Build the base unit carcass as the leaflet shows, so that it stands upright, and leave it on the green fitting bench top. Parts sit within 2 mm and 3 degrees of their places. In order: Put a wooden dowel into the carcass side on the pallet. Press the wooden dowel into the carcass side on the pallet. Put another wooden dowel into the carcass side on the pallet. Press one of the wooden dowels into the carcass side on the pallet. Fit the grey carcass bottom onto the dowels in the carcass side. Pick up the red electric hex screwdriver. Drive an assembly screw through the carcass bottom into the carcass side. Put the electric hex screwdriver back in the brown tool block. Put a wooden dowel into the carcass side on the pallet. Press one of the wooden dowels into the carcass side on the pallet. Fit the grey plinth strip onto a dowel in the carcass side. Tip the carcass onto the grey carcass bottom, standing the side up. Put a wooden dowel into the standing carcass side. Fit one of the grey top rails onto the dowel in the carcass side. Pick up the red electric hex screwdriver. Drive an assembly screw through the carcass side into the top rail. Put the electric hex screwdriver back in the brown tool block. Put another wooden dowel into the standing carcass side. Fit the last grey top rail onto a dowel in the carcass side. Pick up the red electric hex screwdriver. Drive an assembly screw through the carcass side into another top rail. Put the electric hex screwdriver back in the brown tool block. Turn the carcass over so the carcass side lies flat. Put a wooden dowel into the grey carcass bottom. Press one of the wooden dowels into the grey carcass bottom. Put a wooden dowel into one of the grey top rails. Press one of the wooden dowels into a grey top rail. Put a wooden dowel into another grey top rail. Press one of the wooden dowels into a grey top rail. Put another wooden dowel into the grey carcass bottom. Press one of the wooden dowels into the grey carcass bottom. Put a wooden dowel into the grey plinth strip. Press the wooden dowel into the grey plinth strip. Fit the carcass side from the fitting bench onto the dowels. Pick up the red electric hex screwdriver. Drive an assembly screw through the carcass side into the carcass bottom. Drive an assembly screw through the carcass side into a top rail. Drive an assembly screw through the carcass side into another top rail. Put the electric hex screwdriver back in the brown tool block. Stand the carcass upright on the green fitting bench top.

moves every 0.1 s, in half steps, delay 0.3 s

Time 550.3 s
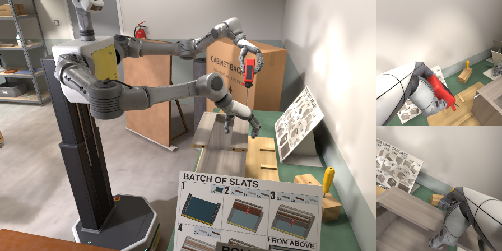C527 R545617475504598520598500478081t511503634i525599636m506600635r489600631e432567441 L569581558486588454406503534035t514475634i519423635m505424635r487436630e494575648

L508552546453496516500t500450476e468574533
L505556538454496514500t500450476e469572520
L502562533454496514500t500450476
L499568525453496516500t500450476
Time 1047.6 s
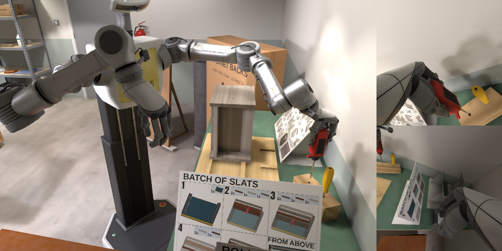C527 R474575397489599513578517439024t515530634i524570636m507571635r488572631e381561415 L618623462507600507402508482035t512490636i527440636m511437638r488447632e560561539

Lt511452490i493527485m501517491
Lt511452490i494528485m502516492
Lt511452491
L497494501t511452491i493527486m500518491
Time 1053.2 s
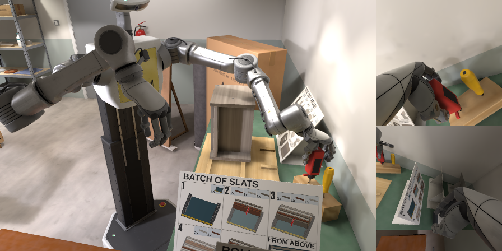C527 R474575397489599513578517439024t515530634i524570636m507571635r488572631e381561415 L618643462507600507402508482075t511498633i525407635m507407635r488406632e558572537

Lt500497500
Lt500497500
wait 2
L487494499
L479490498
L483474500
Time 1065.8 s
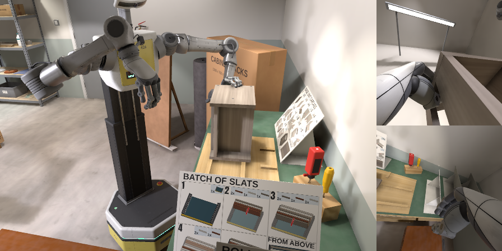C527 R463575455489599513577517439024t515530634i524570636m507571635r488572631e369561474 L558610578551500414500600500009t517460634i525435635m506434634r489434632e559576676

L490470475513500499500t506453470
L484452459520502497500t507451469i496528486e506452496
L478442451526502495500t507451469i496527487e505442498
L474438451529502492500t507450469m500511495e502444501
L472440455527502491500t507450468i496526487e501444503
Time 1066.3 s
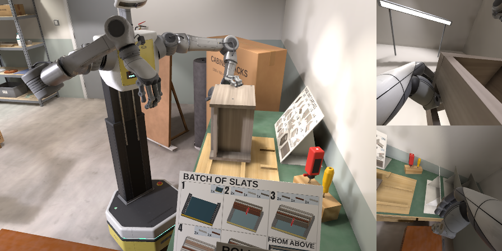C527 R463575455488599513577517439024t515530634i524570636m507571635r488572631e369561474 L557606573551508414501600510010t516463634i524437635m506437634r488437631e559570676

L476446452526502493500t508449468i496527486m500512494r500506498
L475450443526502493500t508449468
L473456432527504491500t508449468
L472460423527504491500t508449468e509474448
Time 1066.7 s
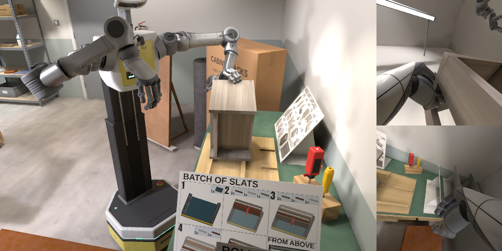C527 R463575455489599513577517439024t515530634i524570636m507571635r488572631e369561474 L553596561551525418505595532010t516463634i524437635m506437634r488438630e560560675

L472468416526502493500t508449468e512474430
L470474411526502493500t508449468r501505498e511480421
L468482410527502491500t508450468e509480411
L466490410528502494500t508450469e505478405
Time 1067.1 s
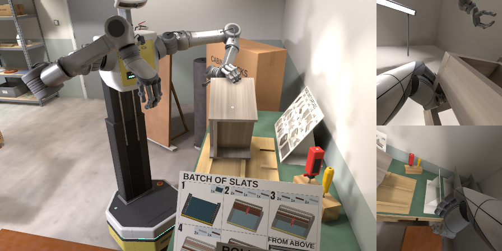C527 R463575455488599513577517439024t515530634i524570636m507571635r488572631e369561474 L549591544552539424510585551009t516463634i523437635m506438634r488439630e562554665

L468500410528502494500t507451469i497529485e500476401
L468508410528502494500t507451470e494474399
L468516410527502496500t507452470e485478394
L469524413530502494500t507452470m499514493e477476393
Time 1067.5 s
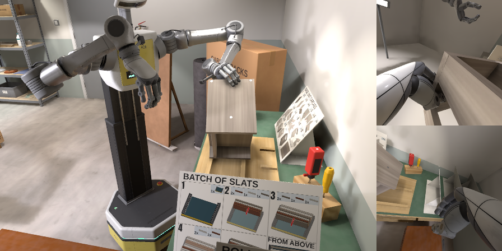C527 R463575455489599513577517439024t515530634i524570636m507571635r488572631e369561474 L544588524555551433515573567009t517461634i524436635m506436634r489438631e563548645

L470526416530502494500t507452470r500508497e473476397
L472534418530500494500t507453470e466478395
L473542421530500494500t507452469i496529485m500513494r500508497e456478391
L475548426530500494500t507452469e454486398
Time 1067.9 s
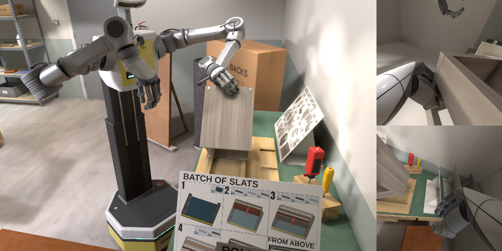C527 R462575455489599513577517439024t515530634i524570636m507571635r488572631e369561474 L539591504557561444518557580009t517461634i525435635m505436634r489437631e559542623

L478552429530500494500t507452469i496530485e448492401
L480548430527500496500t507453470e441496402
L482540431526500495500t507452470e436500405
L481544433524500492500t507453470m500514493e430502409
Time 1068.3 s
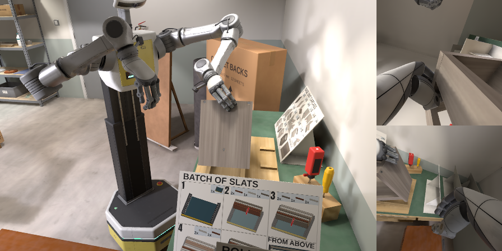C527 R462575454489599513577517439024t515530634i524570636m507571635r488572631e369561474 L535602486560569459520536591009t517460633i524435635m505435635r489436632e549537601

L481540443520500493500t507453470e434508421
L483528461515500495500t507453470e448512441
L490516477510500497500t507453470e462510460
L496510483507500498500t507453470
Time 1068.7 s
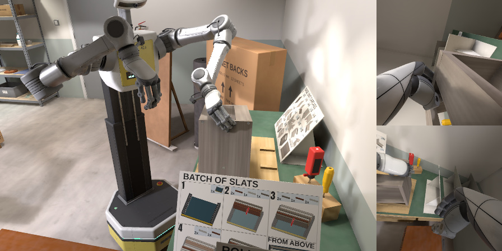C527 R462575454489599513577517439024t515530634i524570636m507571635r488572631e369561474 L532613471563573474522516596009t517460633i524435635m505435635r489436632e535537582

L497508486505500498500t507453470
L494508487505498498500t507453470
L493508484505498498500t507453470
L493510484505500498500t507453470
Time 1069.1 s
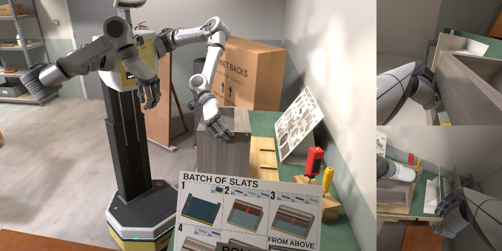C527 R463575455489599513577517439024t515530634i524570636m507571635r488572631e369560474 L530619466564574480522508597009t517460633i524435635m505435635r489436632e528538575

L494508487505500498500t507452470
L496506488505500498500t507453470
L495502492503500497500t507453470
Lt507452469
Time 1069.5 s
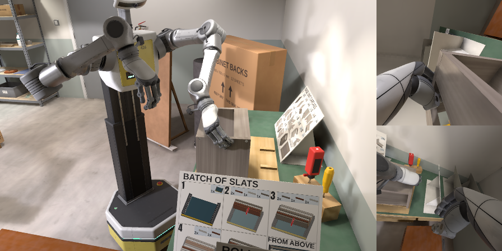C527 R462575454489599513577517439024t515530634i524570636m507571635r488572631e369561474 L529623462564575484522501598009t517460633i524435635m505435635r489435632e522540570

Lt507452469
Lt507452470
Lt507452469
L499500502t503473488i498515494m500507497r500505498
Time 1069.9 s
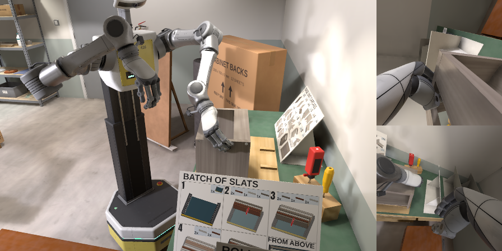C527 R462575455489599513577517439024t515530634i524570636m507571635r488572631e369561474 L529624461565574486522499598009t517461633i524435635m505435634r489436632e520541568

Lt500500499i500501500m500501500r500501500
L499498502t500501500i500499500m500499500r500499500
hold
L499498504t500499500i500499500m500498500r500498500
Li500498500m500498500r500498500
Lt500502499i500495500m500495500r500495500
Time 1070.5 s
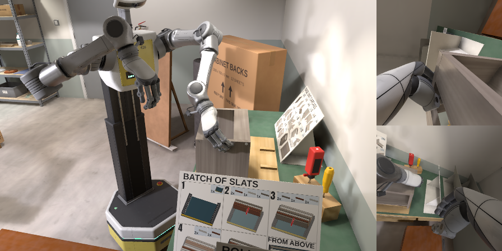C527 R462575455489599513577517439024t515530634i524570636m507571635r488572631e369561474 L529624460565574486522500598014t516465634i524434635m505435635r489435632e520541568

Lt499508499i500492500m500491500r500492500
Lt498513499i500489500m501489500r500490500
Lt498511500i501491500m501490500r500491500
Lt499506501m501495501
